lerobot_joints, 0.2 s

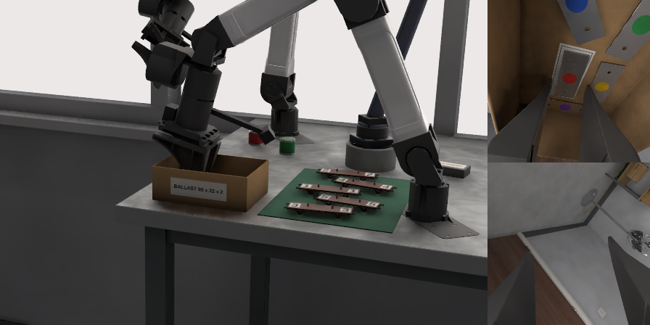R joints -39 -4 115 59 40 -33, 325 -366 131, 56 53 -64, -17 83 53, 75. L joints 35 24 97 45 90 -2, 379 78 23, 20 -15 -97, 60 80 0, 33. Camera 790 1378 434, -34 -90 -27, -94 35 2
{"right_j1.pos": -38.6, "right_j2.pos": -4.5, "right_j3.pos": 115.3, "right_j4.pos": 59.3, "right_j5.pos": 40.2, "right_j6.pos": -33.5, "right_grip.pos": 100, "left_j1.pos": 34.9, "left_j2.pos": 24.4, "left_j3.pos": 96.6, "left_j4.pos": 44.5, "left_j5.pos": 89.7, "left_j6.pos": -1.7, "left_grip.pos": 44}

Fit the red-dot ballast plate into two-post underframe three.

{"right_j1.pos": -38.6, "right_j2.pos": -4.5, "right_j3.pos": 115.3, "right_j4.pos": 59.3, "right_j5.pos": 40.2, "right_j6.pos": -33.5, "right_grip.pos": 100, "left_j1.pos": 34.9, "left_j2.pos": 24.4, "left_j3.pos": 97.0, "left_j4.pos": 44.1, "left_j5.pos": 89.8, "left_j6.pos": -1.5, "left_grip.pos": 44}
